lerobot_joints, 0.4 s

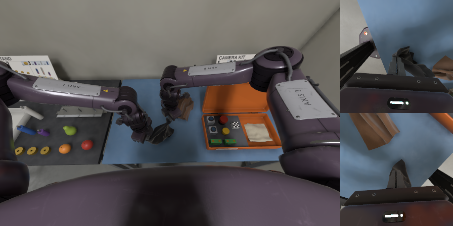R joints 88 14 -110 89 -70 -1 43, 453 -23 135, 0 0 -100, -84 -54 0, 2. L joints 94 34 -119 120 -60 -8 63, 349 100 136, -2 -8 -100, 95 -32 0, 2. Torso joints 883. Base. Head -3 58. Camera 126 -3 728, 52 -3 -85, -5 -100 0
{"right_j1.pos": 88.4, "right_j2.pos": 14.1, "right_j3.pos": -109.5, "right_j4.pos": 89.4, "right_j5.pos": -70.0, "right_j6.pos": -1.5, "right_j7.pos": 42.6, "right_grip.pos": 1, "left_j1.pos": 94.0, "left_j2.pos": 34.5, "left_j3.pos": -118.9, "left_j4.pos": 119.9, "left_j5.pos": -60.5, "left_j6.pos": -8.3, "left_j7.pos": 63.0, "left_grip.pos": 2, "t1.pos": 882.6, "forward.pos": 0.0, "left.pos": 0.0, "turn_left.pos": 0.0, "pan.pos": -2.8, "tilt.pos": 58.4}

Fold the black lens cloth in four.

{"right_j1.pos": 88.6, "right_j2.pos": 14.5, "right_j3.pos": -106.3, "right_j4.pos": 90.2, "right_j5.pos": -73.2, "right_j6.pos": -1.5, "right_j7.pos": 54.4, "right_grip.pos": 3, "left_j1.pos": 95.5, "left_j2.pos": 36.0, "left_j3.pos": -116.8, "left_j4.pos": 122.3, "left_j5.pos": -63.5, "left_j6.pos": -7.5, "left_j7.pos": 71.9, "left_grip.pos": 3, "t1.pos": 882.7, "forward.pos": 0.0, "left.pos": 0.1, "turn_left.pos": 0.0, "pan.pos": -2.8, "tilt.pos": 58.3}
